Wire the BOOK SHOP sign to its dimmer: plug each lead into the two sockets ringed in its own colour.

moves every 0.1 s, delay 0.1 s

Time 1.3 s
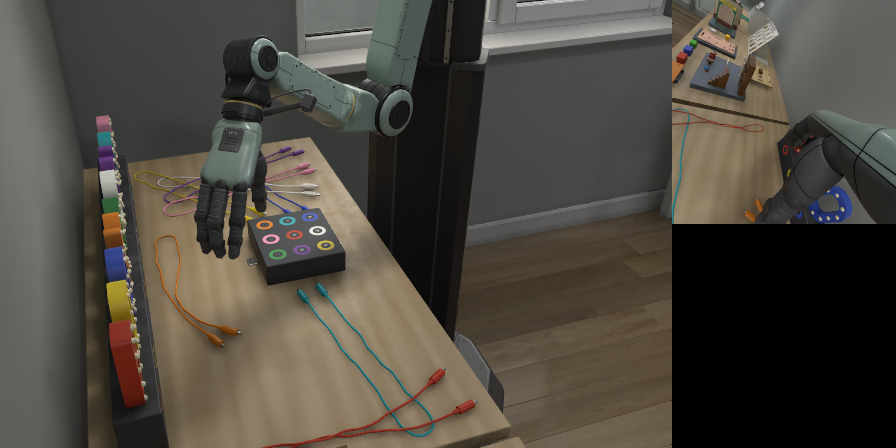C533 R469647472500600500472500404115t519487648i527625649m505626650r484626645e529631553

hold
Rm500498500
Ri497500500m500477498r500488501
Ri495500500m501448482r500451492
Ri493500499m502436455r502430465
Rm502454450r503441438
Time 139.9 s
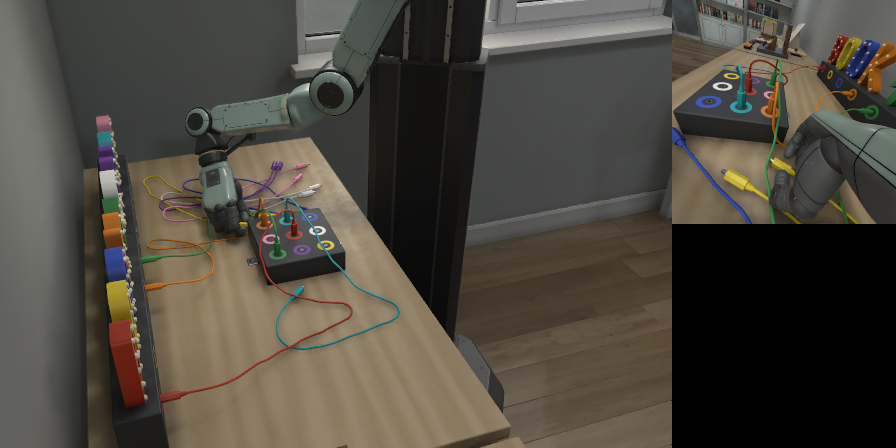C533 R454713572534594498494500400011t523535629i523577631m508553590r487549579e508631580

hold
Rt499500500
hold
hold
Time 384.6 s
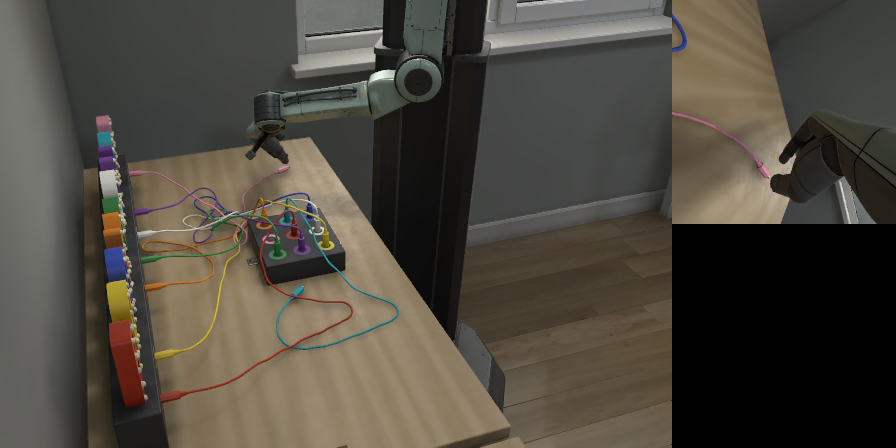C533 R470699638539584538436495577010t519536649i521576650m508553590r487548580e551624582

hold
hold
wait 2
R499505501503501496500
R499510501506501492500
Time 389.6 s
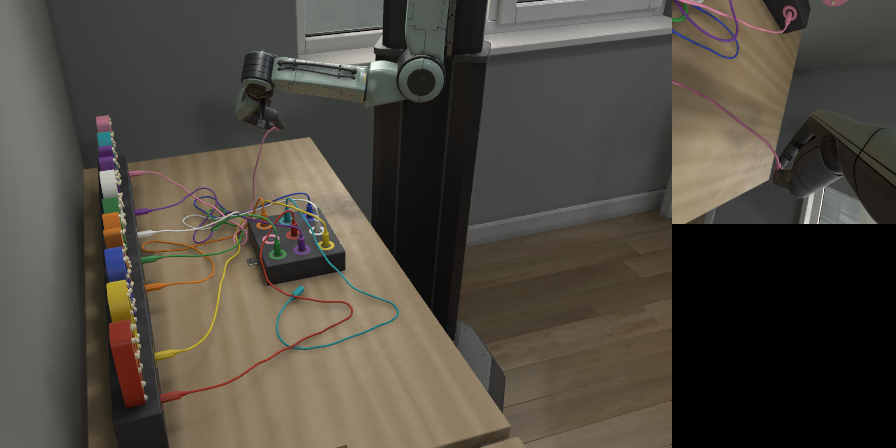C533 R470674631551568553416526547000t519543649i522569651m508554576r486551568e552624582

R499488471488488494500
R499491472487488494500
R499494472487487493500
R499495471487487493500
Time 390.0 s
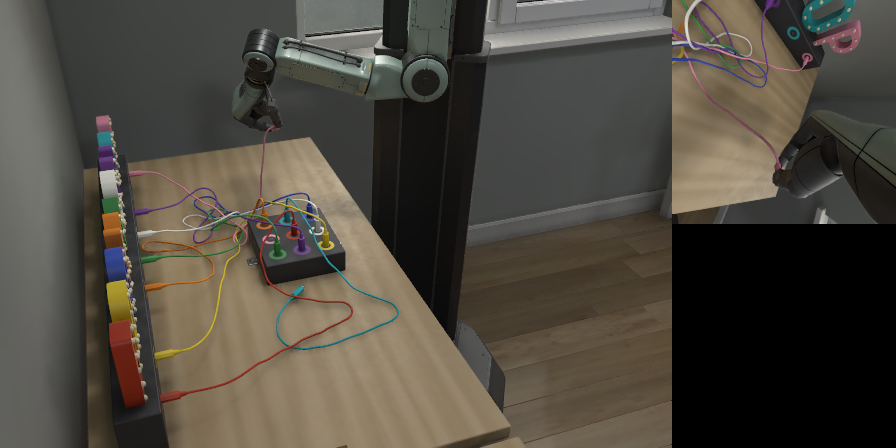C533 R469669618547573550412540523000t519543649i522569651m508554576r486551567e554624581

R498496471487488494500
R498497472487488494500
R498498472487488493500
R498498473487488493500
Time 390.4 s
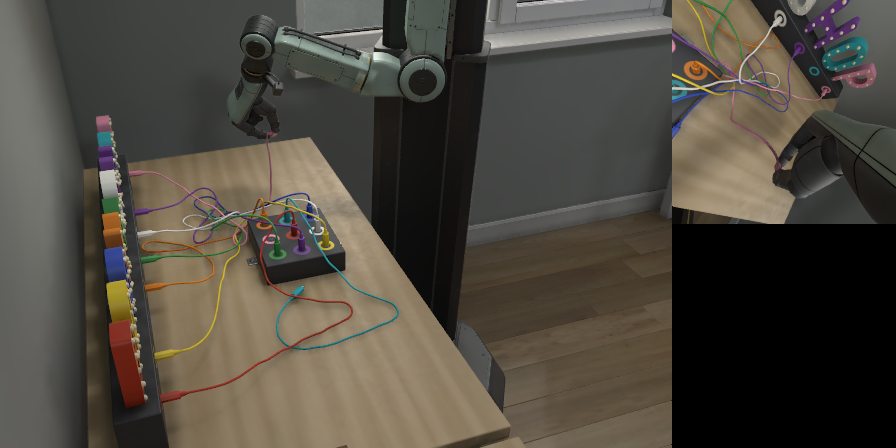C533 R468667606544578545414550497000t519543649i522569651m508554576r486551567e552624582

R499499473487488493500
R499499473487488494500
R498500473487488494500
R498500473487487493500t503517494m500500499
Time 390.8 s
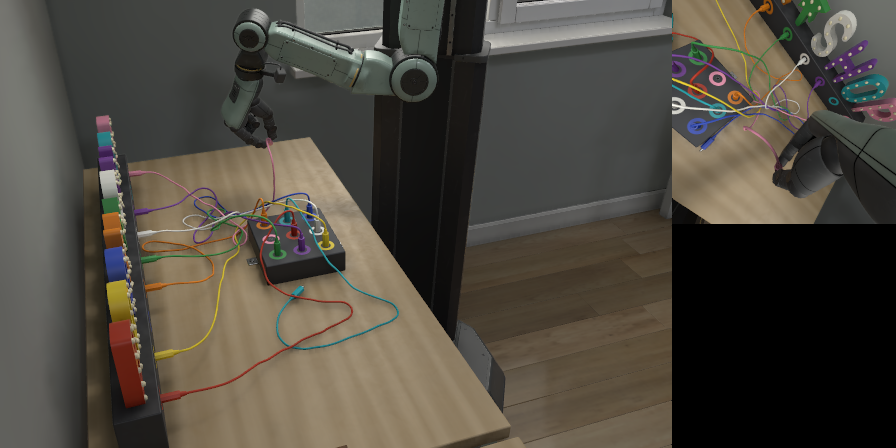C533 R467666593543582538422555471000t519543649i522569651m508554576r486551567e548624582

R498501472487487493500
R498501472487488494500
R499500472487488496500t503515495
R499500471486488497500
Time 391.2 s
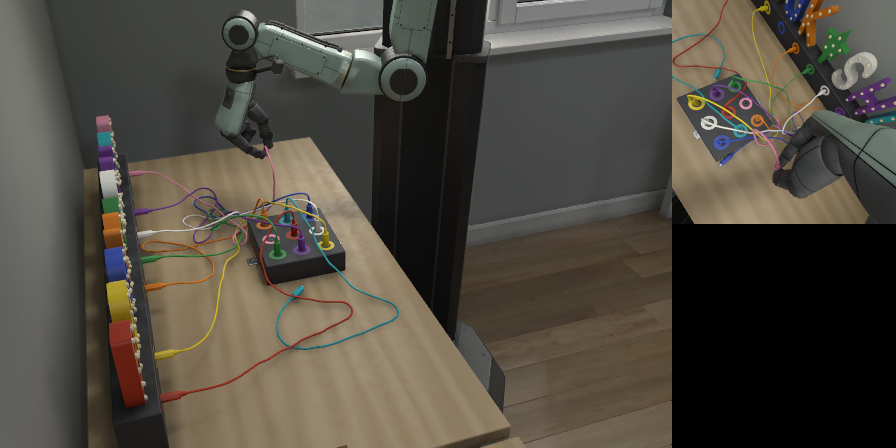C533 R466666581543585531435553446000t519543648i522569651m508554575r486551567e542624582

R499500470485488498500
R499500469485488499500
R499501468485488499500
R498501468485489498500
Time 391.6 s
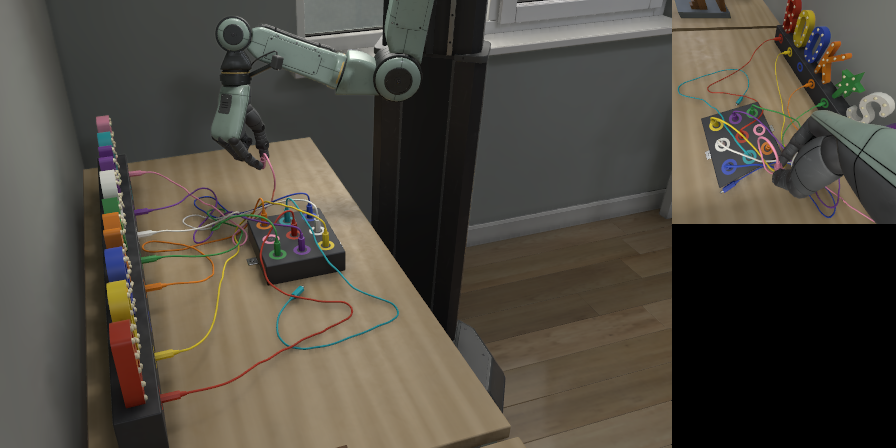C533 R466666567539590521448540424000t519543648i522569651m508554575r486551567e539624582

R498501468486489497500
R498501467486488495500
R497501466486488494500
R497504467487488493500
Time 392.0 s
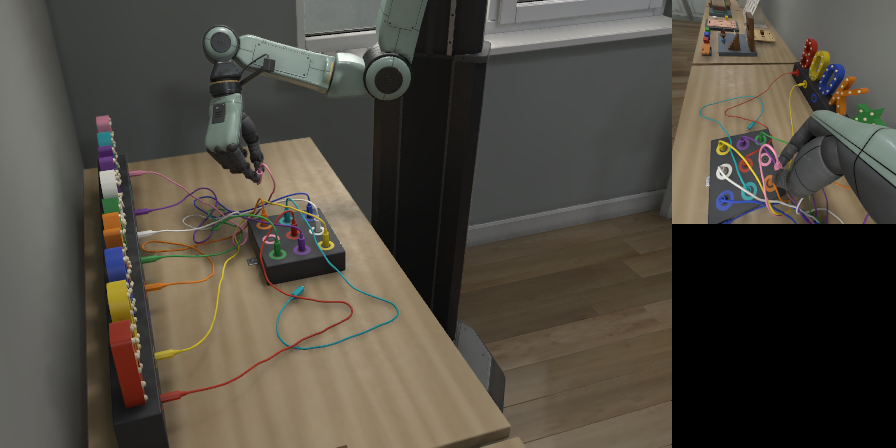C533 R465666552540591509466524409000t519543648i522569651m508554575r486551567e534623581

R497510469489487492500
R498516476491487492500
R499522487492488492500
R500526495494488492500
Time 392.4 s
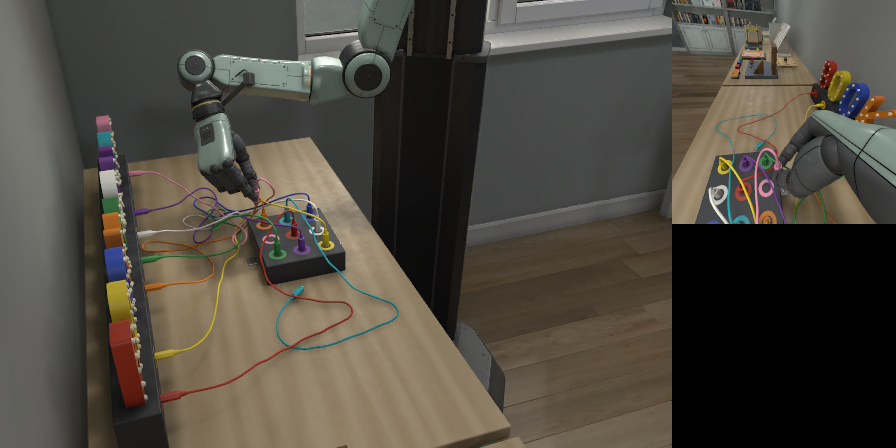C533 R464671540549587505487512402000t519543648i522569651m508554575r486551567e522620579

R500525499495488493500
R500523500495489494500
R503523501495491495500t502516495i503482493
R507522502495492496500
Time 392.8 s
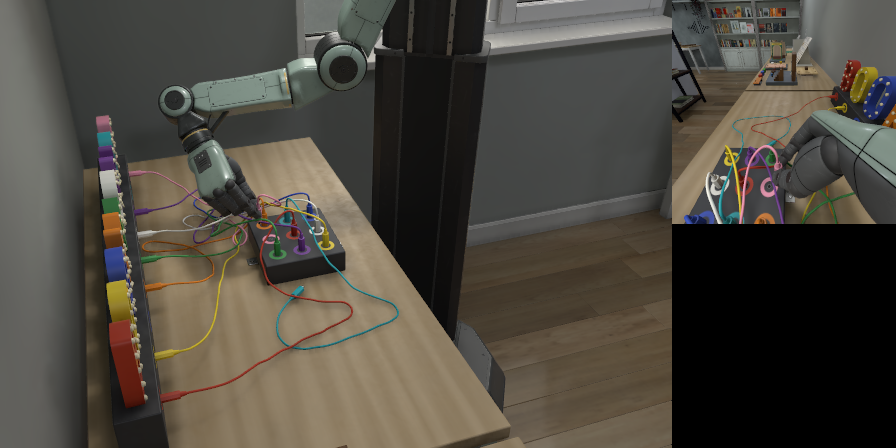C533 R465682540557582507506504400000t519543648i522569651m508554575r486551567e510616577

R510517503497495498500
R510510503499498499500
R509505503t502514496i501484495
Rt501509498i500489497
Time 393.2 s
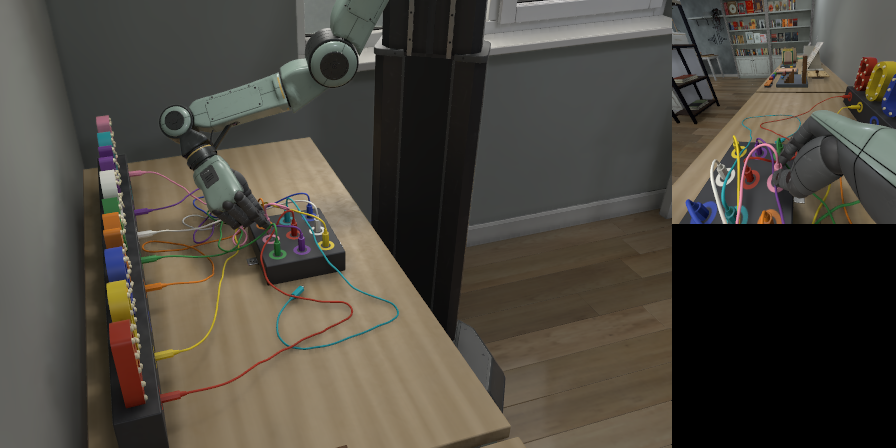C533 R469688541560580507513500401000t519543649i523569651m508554575r486551567e505613576

R502500500t501507498i500491497
R500500500t501509498i501490497m500500501r500500501
hold
hold
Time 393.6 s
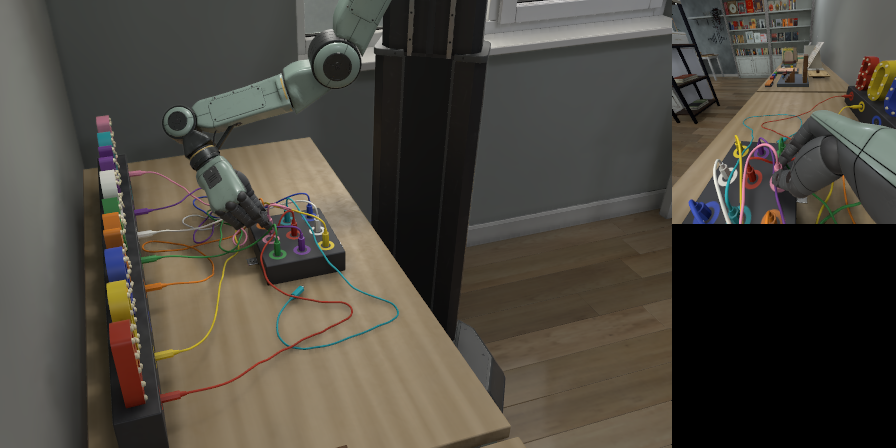C533 R469688541560580507512500401001t519542649i522569651m508554576r486551567e507614576

hold
R501502500501500501500
R501504500502500501500
R501504500502500500500
R501504499
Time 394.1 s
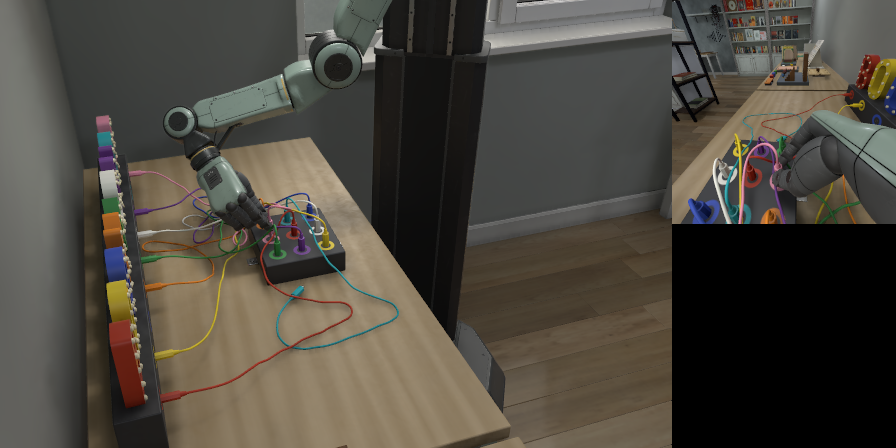C533 R470689542559580509512501401001t519542649i522569651m508554576r486551568e507614576

R500504499501500500500
R500503500
R500503500
R500503500
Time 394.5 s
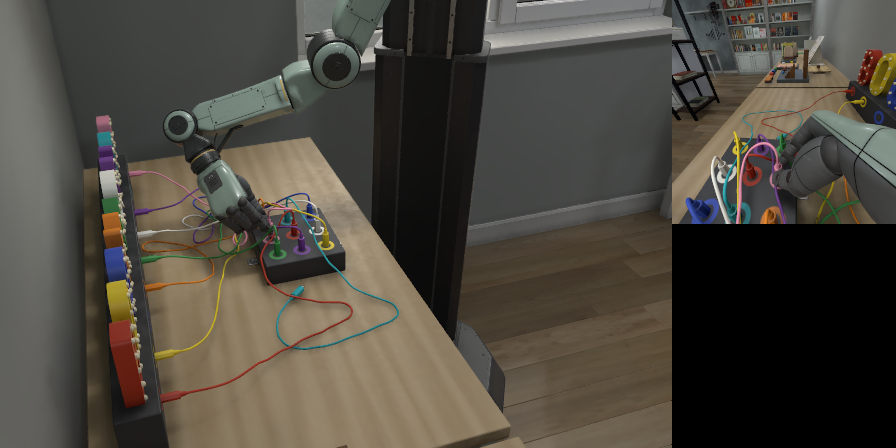C533 R470691541559580510512503401001t519542649i522569651m508554576r486551568e506614576

R500503500i502488496
R501504500t501512497i502487496
R501505500t501513496i502486495
R501505500t501515495i502484495
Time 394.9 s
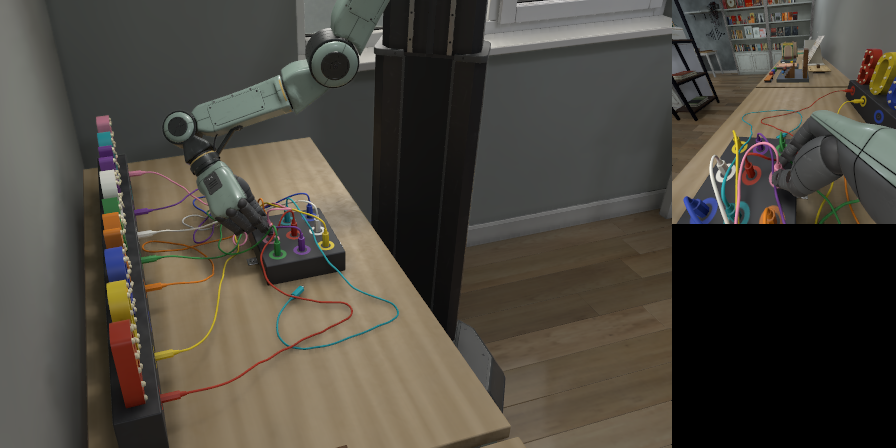C533 R469692541559580510512503401000t519542649i522568651m508554576r486551568e505613576

R502506500t502516495i503483494
Rt501518494i503481493
R502505501
Rm500500499r500500499
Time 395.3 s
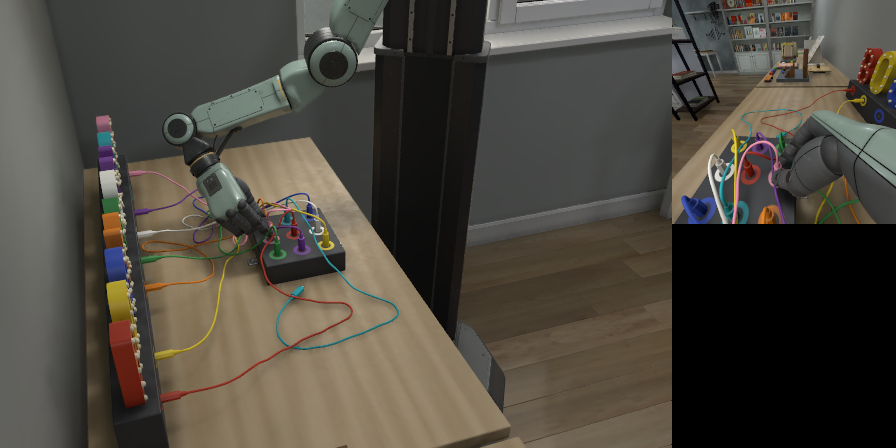C533 R469692541559580510512503401000t520542649i522568651m508554576r486551568e505613576

hold
hold
R503505500t502525491i505474490m500500501r500500501
R504506500t503530488i506470486
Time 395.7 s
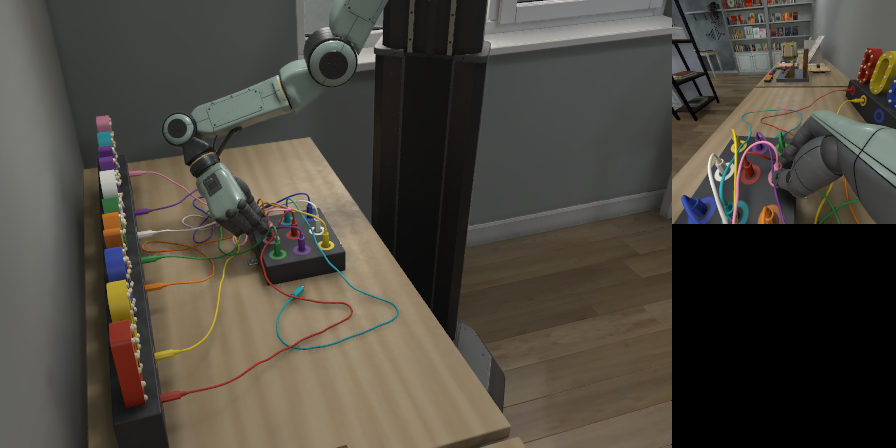C533 R469692541559580510512503401000t520542649i522568651m508554575r486551567e505613576

R504507501t503531488i506469486
R504508501
R504509501m500500499r500500499
R504509501
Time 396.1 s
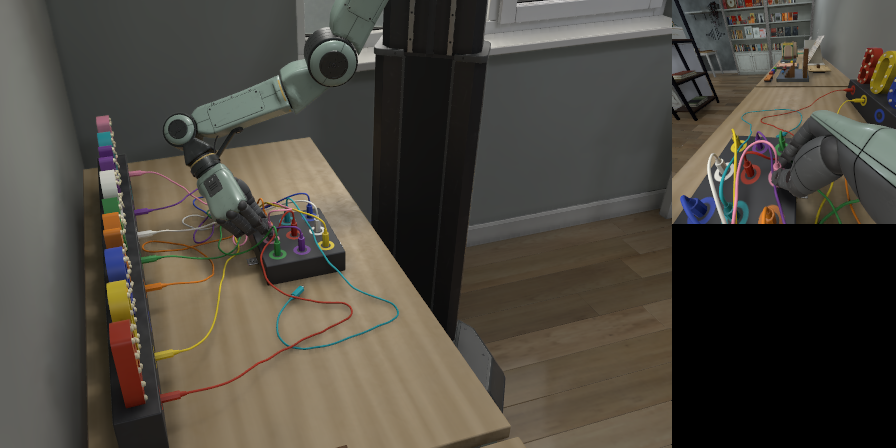C533 R469693541559580510512503401000t520542649i522567651m508554576r486551568e505613576

R504508501
R503508501
hold
R504509501
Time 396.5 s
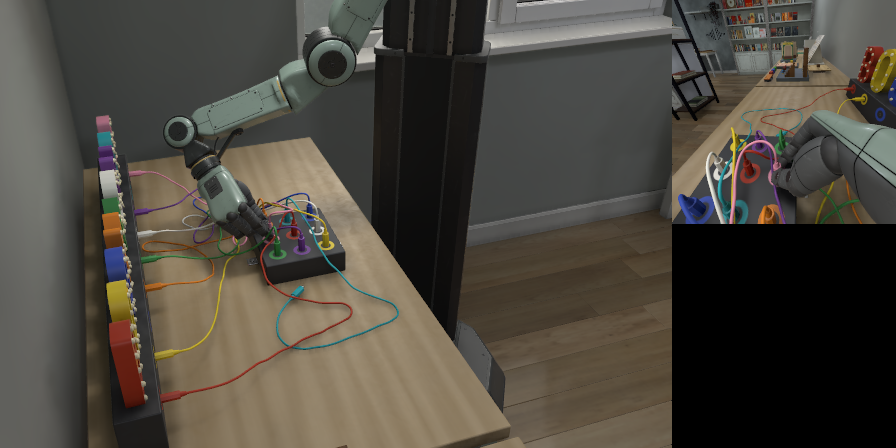C533 R469694541559580510512503401000t521542649i522567651m508554576r486551567e504613575

R504510501
R504511501
hold
hold
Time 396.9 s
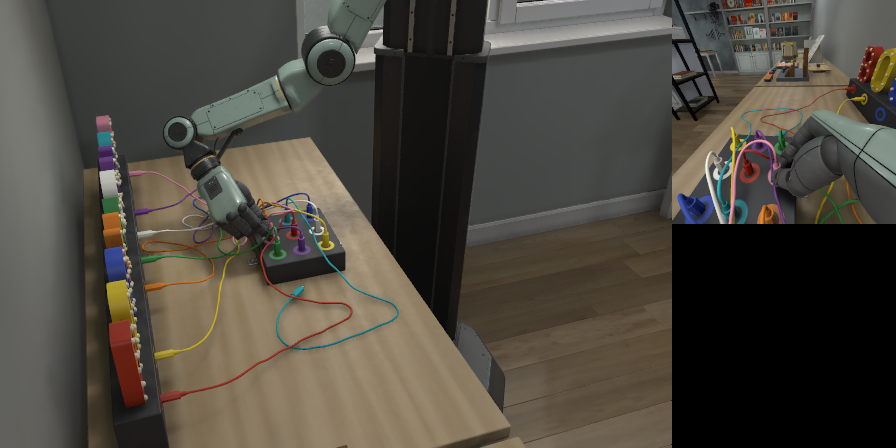C533 R469694541559580510512503401000t521542649i522567651m508554576r486551567e503612575

R504505501
R504501501t500522492i503479491m500500502r500499503
R504501501t499506497i501496497m500499505r500499506
Rt499495499i499508499m500497510r501497511
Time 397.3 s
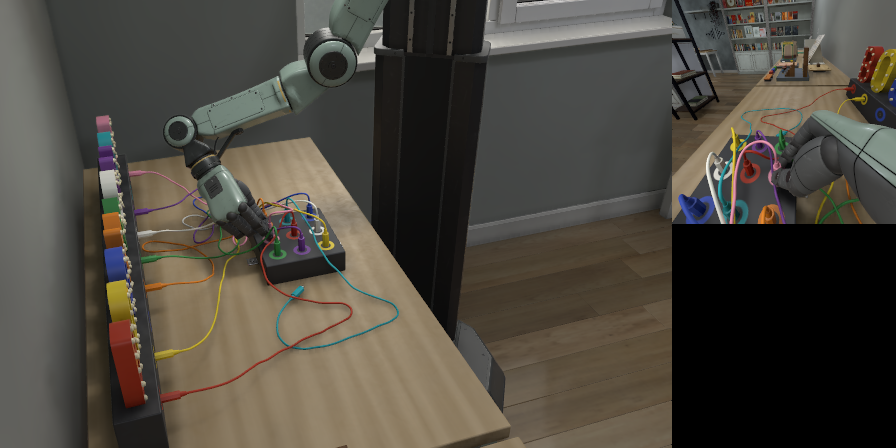C533 R469694541559580510512503401000t520542649i521568651m508554577r486551569e505613576

R502501500t499493500i499509500m500499510r501498509
R500500499t499492500i499509500m500500507r500499506
R496499499t499494501i499507500m500500503
R492497499t500495501m500500502
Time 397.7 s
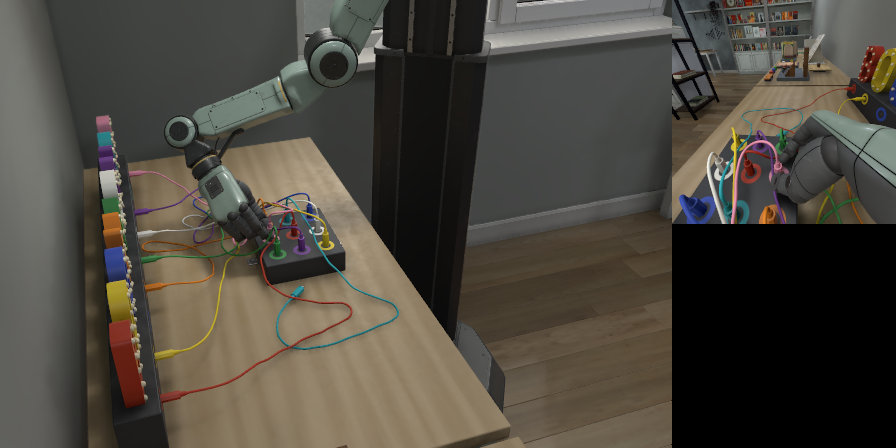C533 R470694541559580510512503401010t519536648i521577650m508552588r487548579e505613576

R488491498
R485486497t501501500i500501500
R486483497t500503499i500498500
R488483498
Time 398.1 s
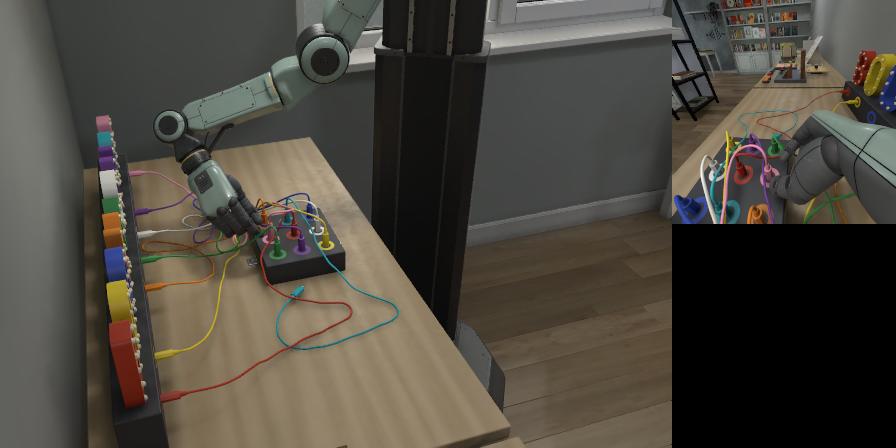C533 R464689540559580510512503401014t519533649i520580650m508552589r486549580e501611575

R492487499t500502500
R496492499i500498500
R498497499
hold
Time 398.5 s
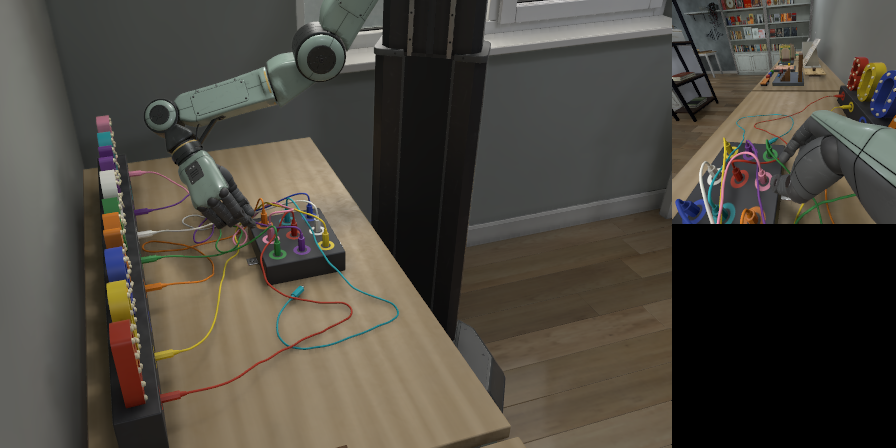C533 R461684540559580510512503401010t519536649i521577650m508552589r486549580e499610575

R500500500
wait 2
R497494499
R494488499500501500500
R493483500499505501500
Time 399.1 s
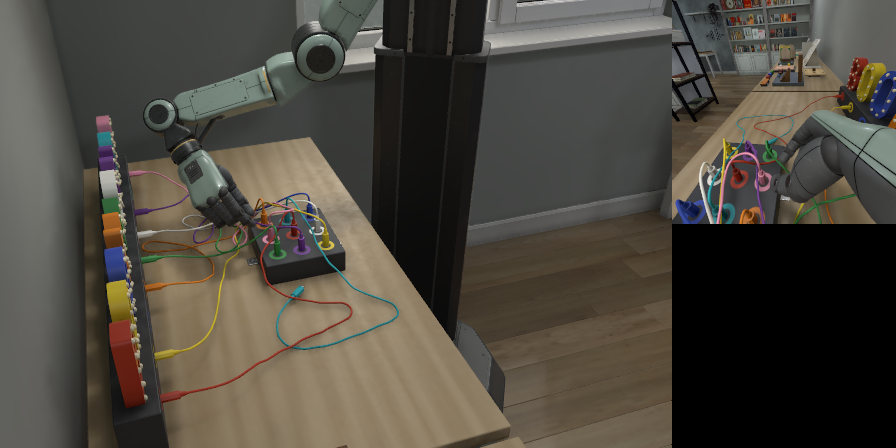C533 R461683540559580510512503401010t519536649i521577650m508552589r486549580e498609575

R494482503498510501500
R500484507498512503500
R505487511498512506500
R509488514498511508500
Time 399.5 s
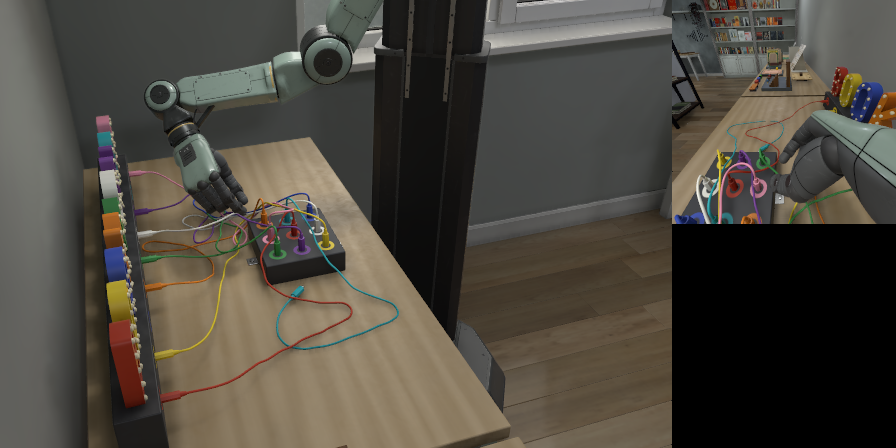C533 R458676540557582501500501400010t519536649i521577650m508552589r486549580e504613578

R513488517499508509500
R515489519499506511500
R518490521499505513500
R521491525500504515500
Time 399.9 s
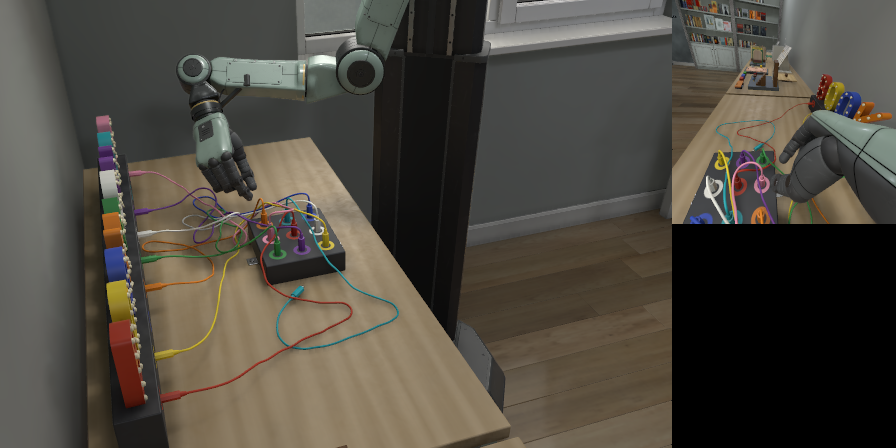C533 R462671547544590492487498401010t519536649i521577650m508552589r486549580e522620582

R524492528501501516500
R527494530502497517500
R526497529504494516500
R524501527505491515500
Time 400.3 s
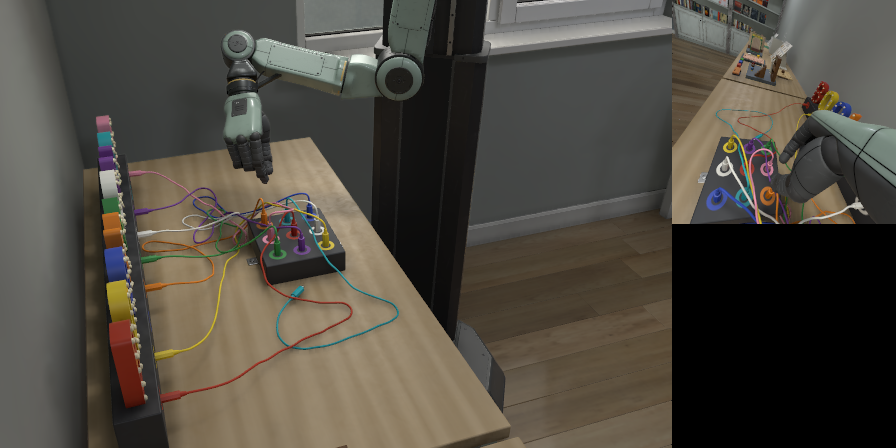C533 R471667559520598492486495401010t519536649i521577650m508552589r486549580e544624583

R521505524506489514500
R520509522507488512500
R519514521507486510500
R518520521507484509500
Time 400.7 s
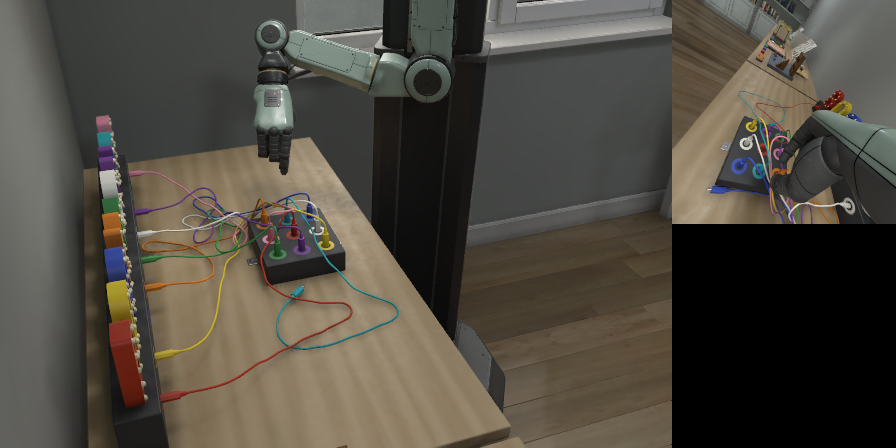C533 R480669570499600502501502400010t519536649i521577650m508552589r486549580e558624580

R515521518506483507500
R512519514504483506500
R509518513501482503500
R508520513498483498500
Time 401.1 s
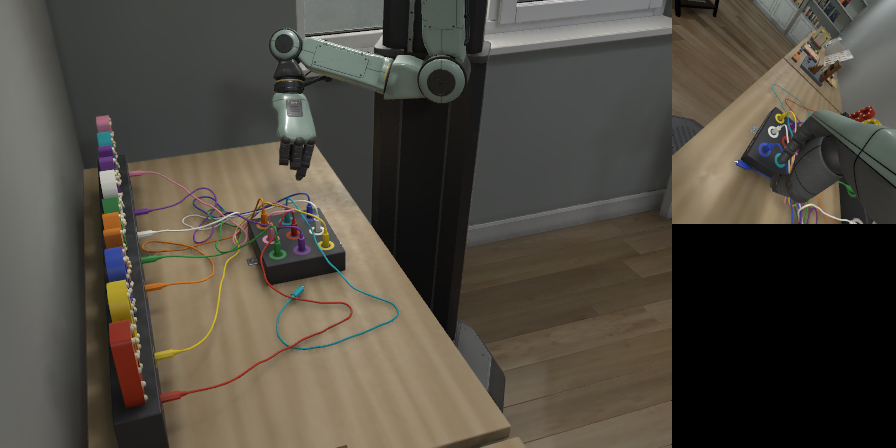C533 R486677578485599507525510404010t519536649i521577650m508552589r486549580e564624578

R507520512496484498500
R507518511495484502500
R508516510496484507500
R509515508497485510500
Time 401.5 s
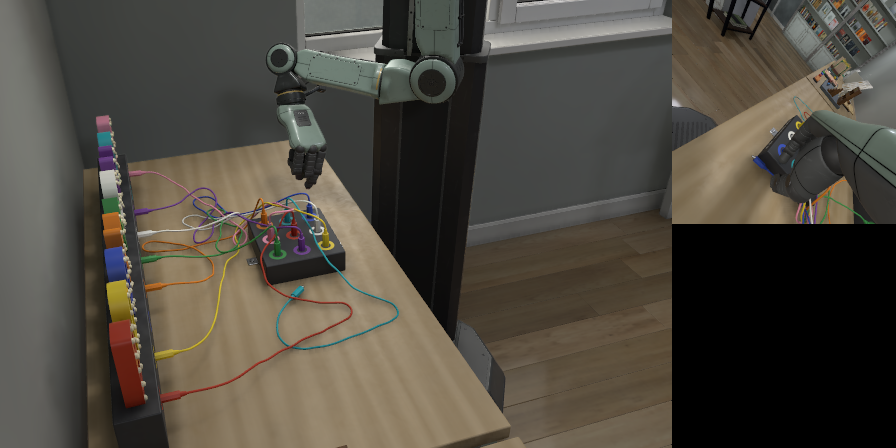C533 R489686582484599497548505413010t519536649i521577650m508552589r486549580e560624578

R511519504498488509500
R514526501498490506500
R513525498497491503500
R509517495494492500500
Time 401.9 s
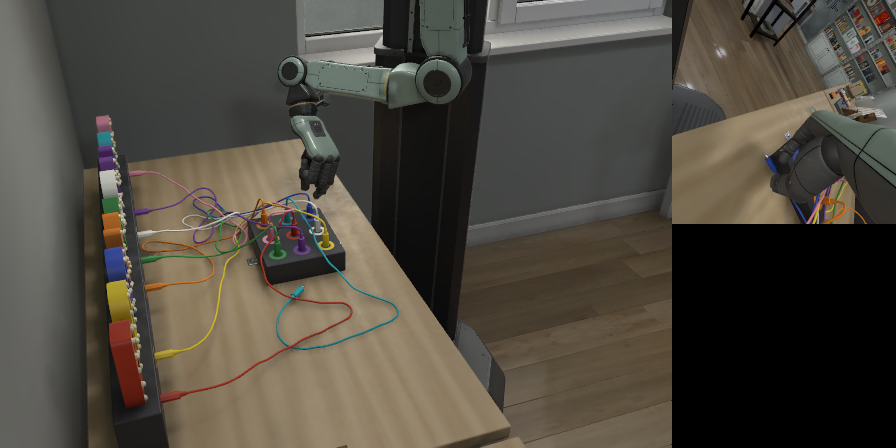C533 R494695584473596488564509423010t519536649i521577650m508552589r486549580e563624576

R504508494494494499500
R502504495495496499500
R502502497497498499500
R501501499
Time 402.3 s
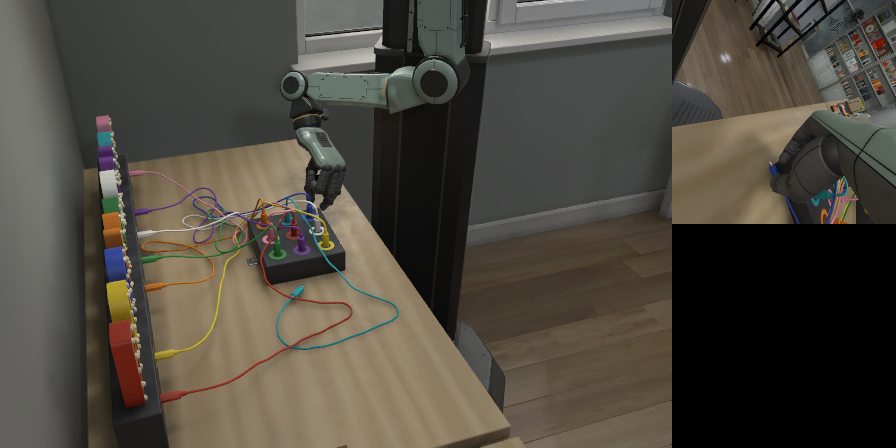C533 R497700581474594478571503429010t519536649i521577650m508552589r486549580e562624577

hold
hold
hold
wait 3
R501502497498498500500
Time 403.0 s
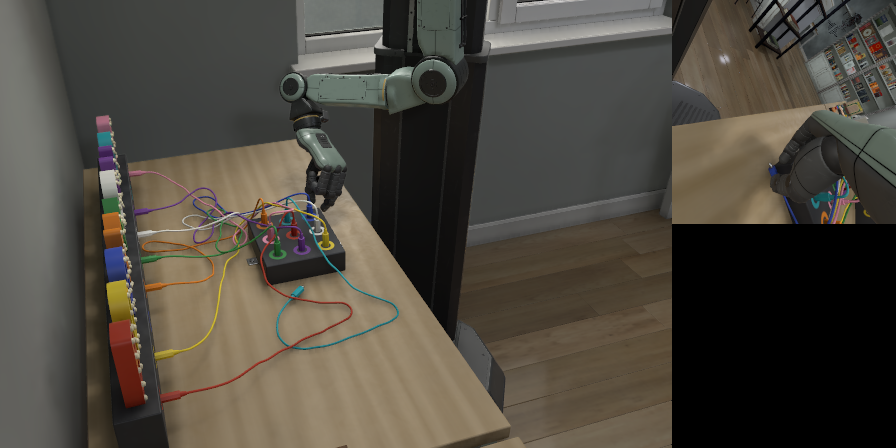C533 R497700581475594477571502430010t519536649i521577650m508552589r486549580e561624577

R502505493497498500500
R502509493497501501500
R503512493497503502500
R502513495498502502500
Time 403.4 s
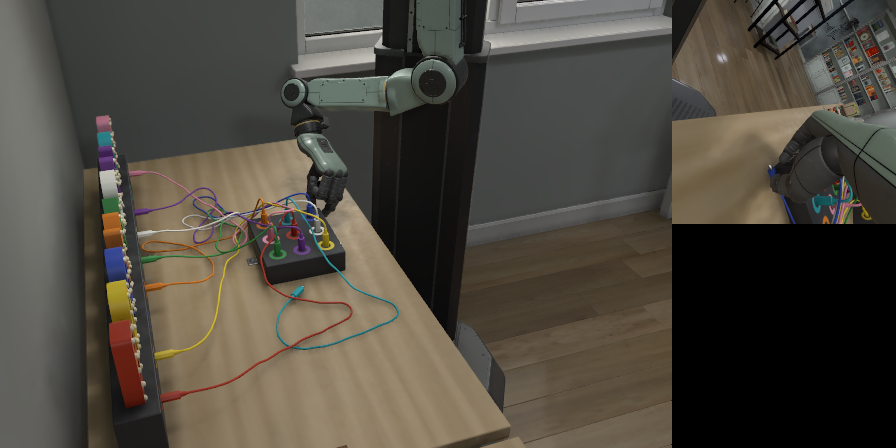C533 R497702579475593474572500430010t519536649i521577650m508552589r486549580e561624577

R500512497499501501500
R498510499
R498507500
R497503504
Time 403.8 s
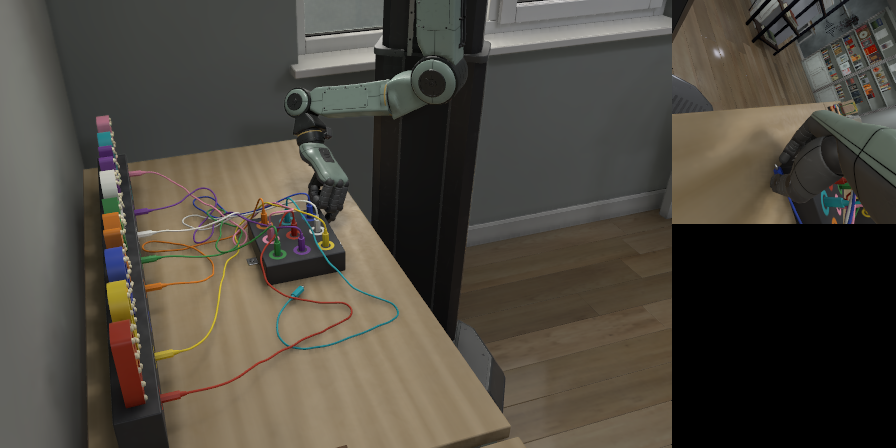C533 R497708577472592472570499429010t519536649i521577650m508552589r486549580e561624577

R497502506
R495502507t500499500i500499500
R494502508
R493502509501499500500i501497500
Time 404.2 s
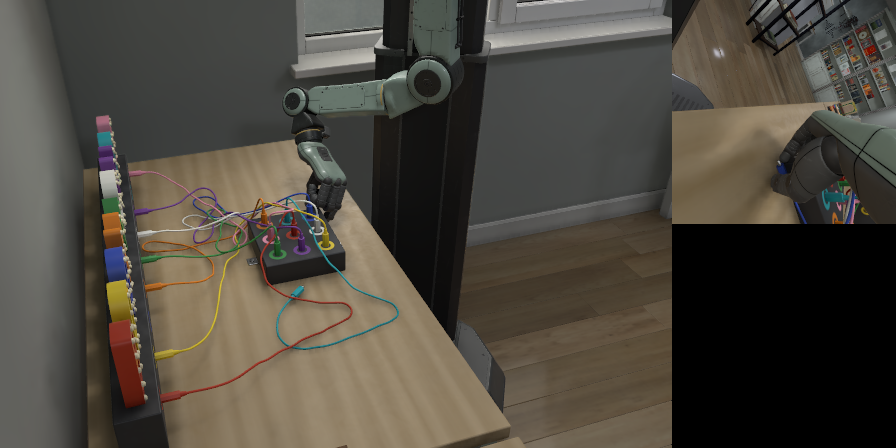C533 R496708579472592472570499429011t519536649i520580651m508552589r486549580e559624578

R493502509502498499500i501495499
R492502509504498498500i501492499
R490502509505498498500i501491498
R491502508504498497500i501492499
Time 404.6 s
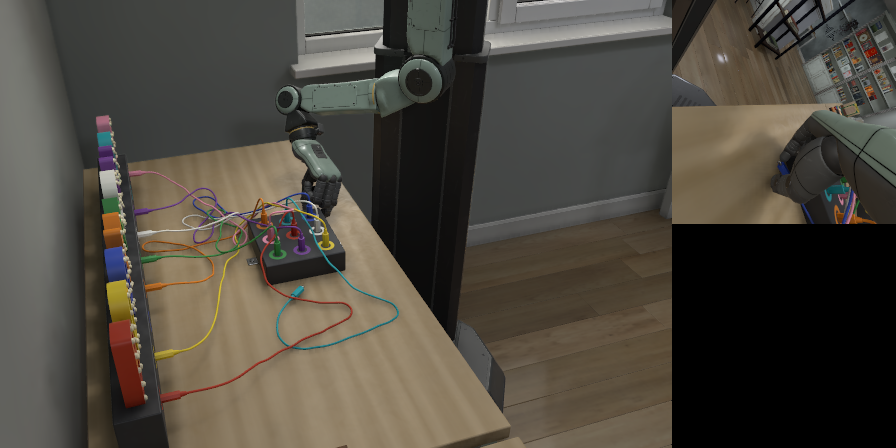C533 R494708583476593473572499431012t519536649i520580651m508552589r486549580e555624580

R492502508504498497500i501492498
R492502508504498498500
R494502507503499499500
R496502505
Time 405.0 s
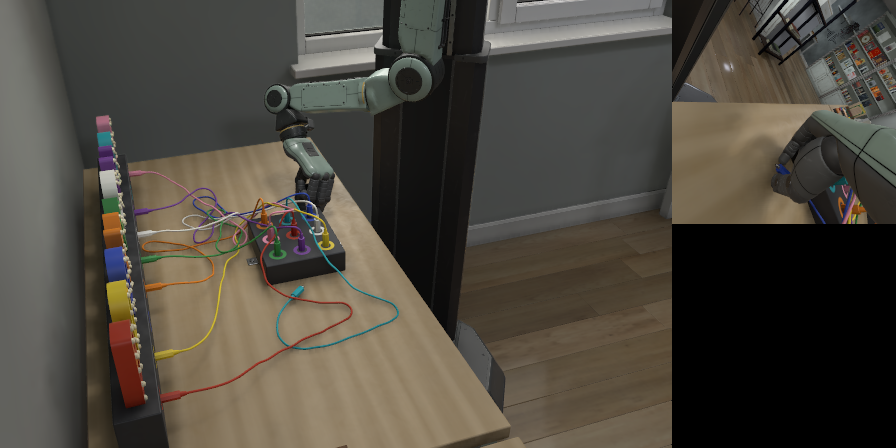C533 R491708586480595477574499433007t519537648i521574649m508552589r486549580e550624582

R498502503t501498500i500499500
R498502502
Rt502498501i500500501
hold
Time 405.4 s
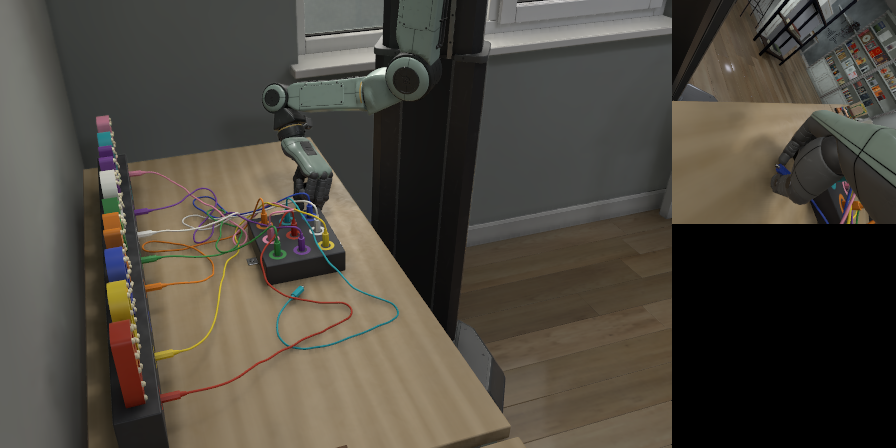C533 R490708588480595477574499433009t519536648i521575650m508552589r486549580e548624583

hold
Ri500500499
Ri500501500
R500502499i500501500
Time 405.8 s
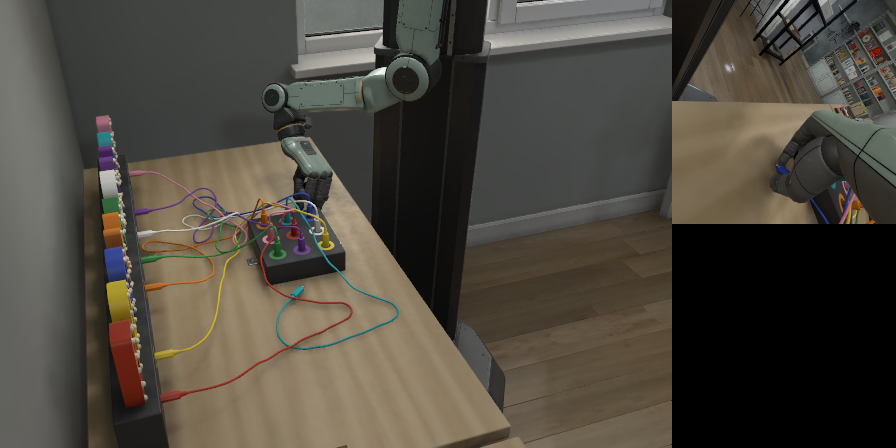C533 R490708588480595478574499433009t519536649i521575650m508552589r486549580e548624583

R500501496500498500500
R499500492500496500500
R499501491t500499500i500502500
R499501493500498500500t499500499
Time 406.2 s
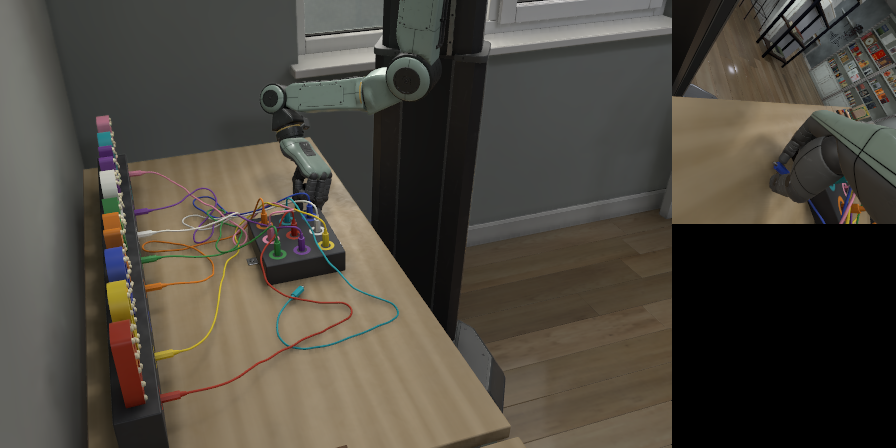C533 R489708586481596477576500435010t520535649i521576650m508552589r486549580e548624583

R499501496
hold
hold
hold
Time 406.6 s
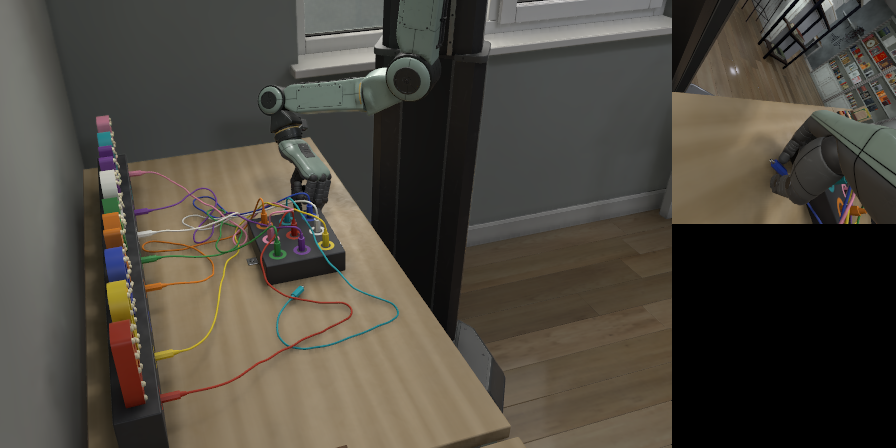C533 R489708584481596477577500436010t520535648i521576650m508552589r486549580e548624583

Ri499502501
hold
Rt500502500i500499500
Rt500504500i501495500
hold
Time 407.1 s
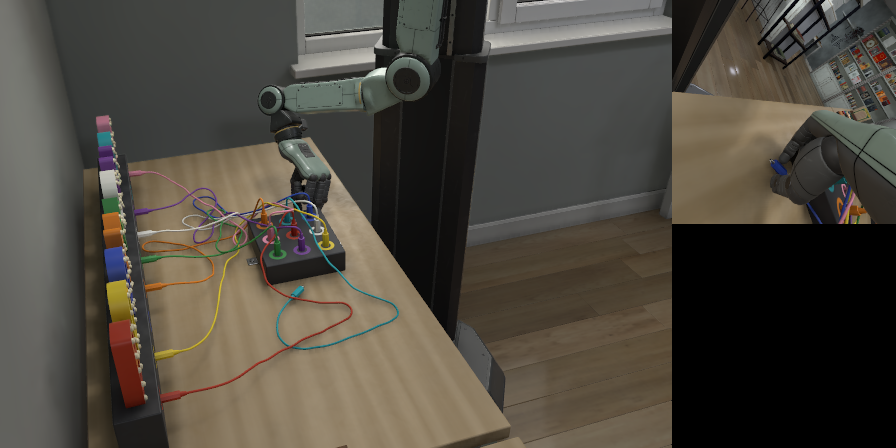C533 R489708584481595477577500436009t520536648i521576650m508552589r486549580e548624583

Rt500503500i501495500
Rt500503501i501493500
Ri501493500
Rt500504500i501492499
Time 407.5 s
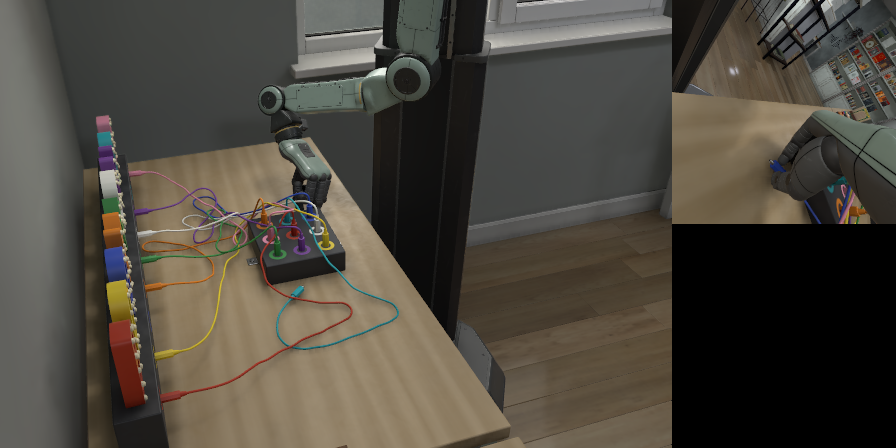C533 R489708584481595477577499436003t520540649i521572651m508552589r486549580e548624583

Rt499506500i501490499
Rt500502500i501495499
Rt500506498i501491497m500500499r500500499
Rt501511496i502486495m500500496r500500496
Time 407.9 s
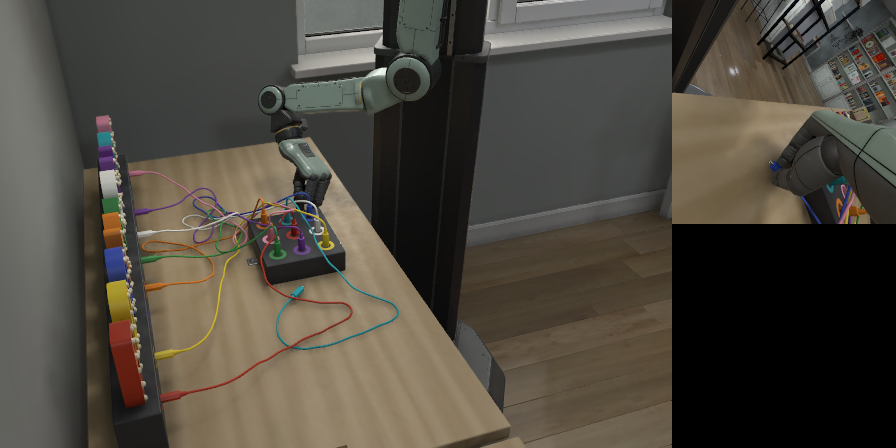C533 R489708584481595477577499436000t520542650i521569652m508552589r486549580e548624583

Rt501514495i503484494
Rm500500496r500500496
Ri503484495m500500496r500500497
Rm500500496r500500497
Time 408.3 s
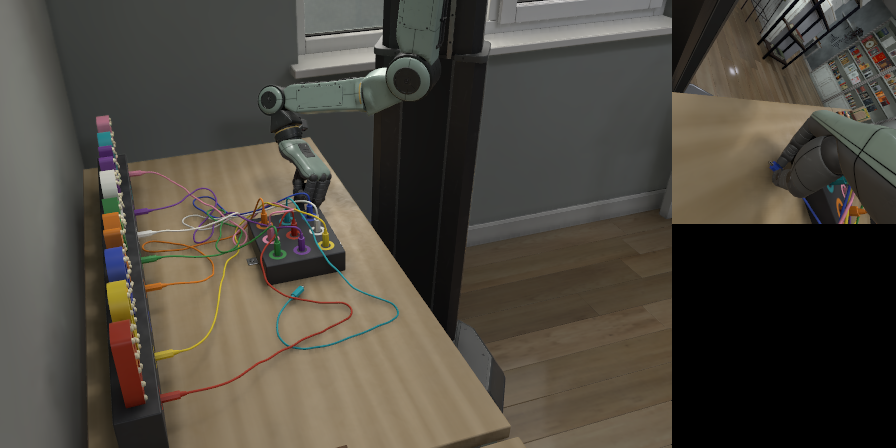C533 R489708584481595477577500436000t519543649i522568651m508553584r486549575e548624583

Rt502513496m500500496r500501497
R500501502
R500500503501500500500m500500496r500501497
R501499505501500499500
